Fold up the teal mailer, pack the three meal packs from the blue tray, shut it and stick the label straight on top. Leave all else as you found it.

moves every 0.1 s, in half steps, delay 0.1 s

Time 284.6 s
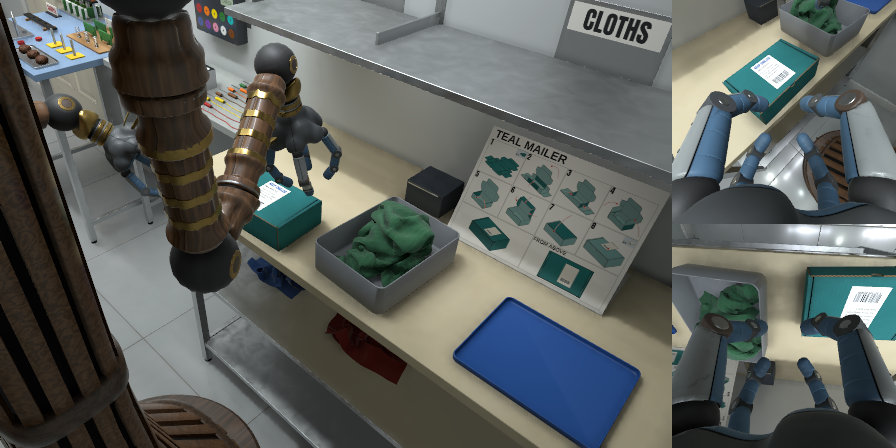C538 R490664498527595517491485598070t500455679i545500679m500545679r455500678e453643398 L408678523582558506543447427069t500545679i544500679m500456679r455500679e284610445

R519486409520500484500e522488357 L490494503
R516486419517500486500 L492494501
R512490441513500489500 L494496499
R508494465507500493500 L496496500
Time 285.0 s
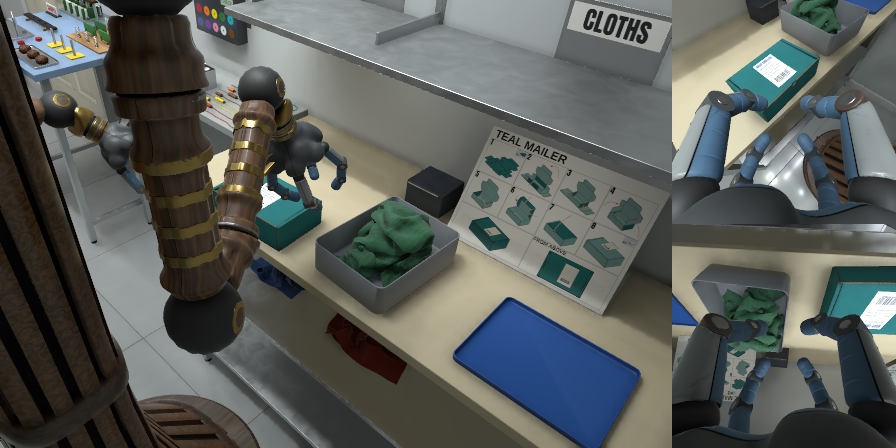C538 R493662483536589528489474596070t500455679i545500679m500545679r455500678e457640370 L407677523582557506543447427069t500545679i545500679m500456679r455500679e283609445

R504498484 L498498502
hold
hold
hold
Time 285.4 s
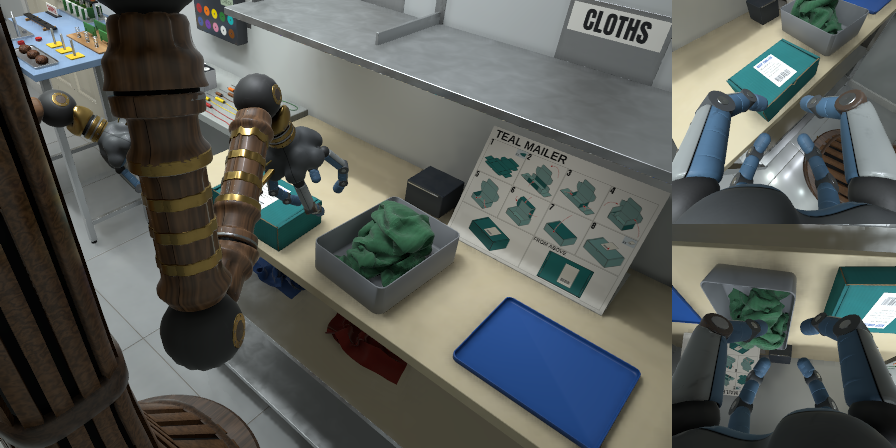C538 R493662482537589528489474596070t500455679i545500679m500545679r455500678e458639367 L407677524582557506543447427069t500545679i545500679m500456679r455500679e282609445

hold
R500498498
hold
L500500498
hold
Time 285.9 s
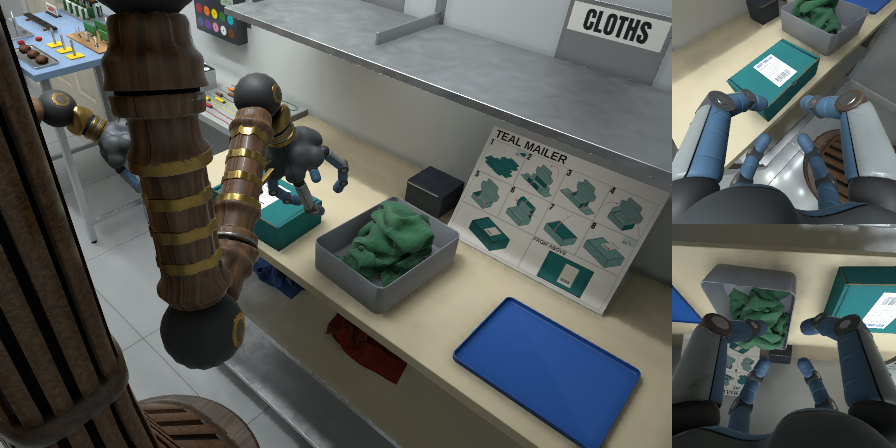C538 R494661482537589528489474596070t500455679i545500679m500545679r455500678e458639367 L407677524582557506543447427069t500545679i545500679m500456679r455500679e282609445

hold
hold
hold
hold
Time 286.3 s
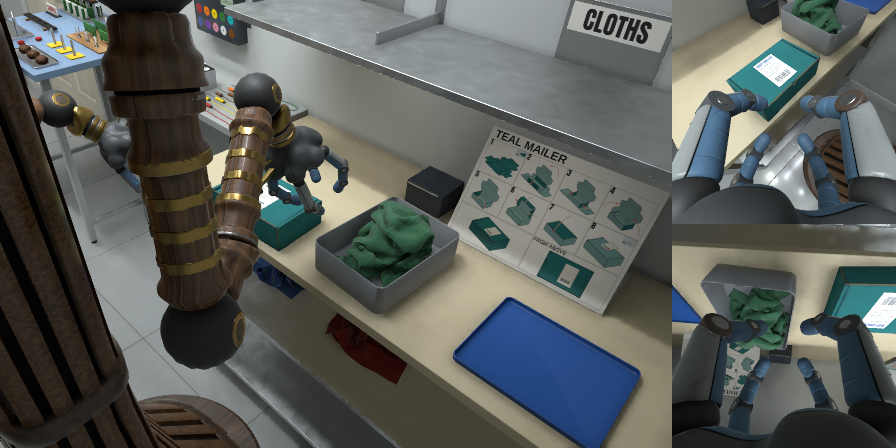C538 R494661482537589528489474596070t500455679i545500679m500545679r455500678e458639367 L407677524582557506543447427069t500545679i545500679m500456679r455500679e282609445

hold
